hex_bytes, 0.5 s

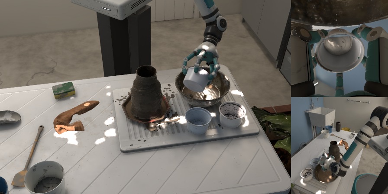R 195 878 1124, -37 46 -81, 34 -74 -57, 91, tips 0 -51 146, 50 -17 146, 32 44 146, -32 45 146, -50 -17 146. Camera 1051, -1 66 75, 100 2 0

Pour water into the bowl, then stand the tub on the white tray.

800800800800800800847800800800800800800800800800800800800800800800
